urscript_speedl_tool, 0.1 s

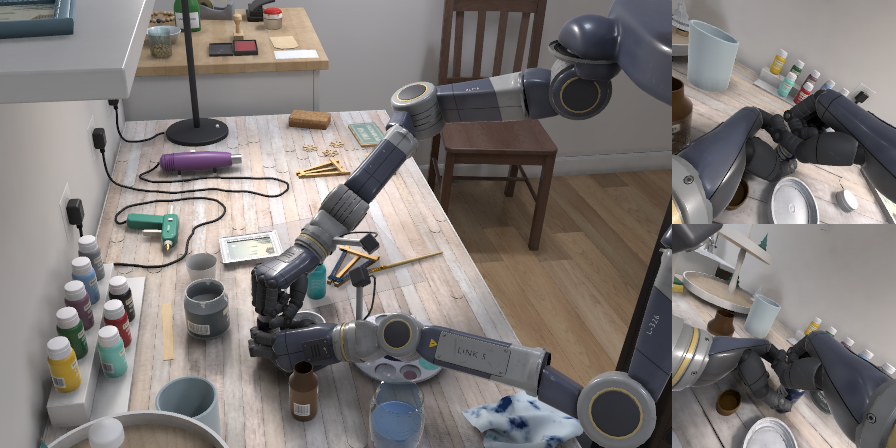R -89 710 826, -20 88 -43, -71 -44 -55, 0, tips 35 65 102, 21 42 64, 5 40 63, -9 37 58, -22 37 54. L -96 733 846, -55 41 73, 80 2 59, 30, tips 15 -24 125, 24 -68 126, 7 -68 125, -10 -43 56, -22 -41 51. Camera 768, 1 53 85, 100 -2 0

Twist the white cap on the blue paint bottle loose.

speedl(in_tool([-0.011, 0.006, 0.009, 0.00, 0.00, 0.00]), a=5) # right
rq_move(255) # right
set_thumb([0.000, 0.000, 0.000]) # right
set_index([0.000, 0.000, 0.000]) # right
set_middle([0.000, 0.000, 0.000]) # right
set_ring([0.000, 0.000, 0.000]) # right
set_little([0.000, 0.000, 0.000]) # right
speedl(in_tool([-0.004, -0.009, 0.009, 0.00, 0.00, 0.00]), a=5) # left
rq_move(216) # left
set_thumb([0.000, 0.000, 0.000]) # left
set_index([0.000, 0.000, 0.000]) # left
set_middle([0.000, 0.000, 0.000]) # left
set_ring([0.000, 0.000, 0.000]) # left
set_little([0.000, 0.000, 0.000]) # left
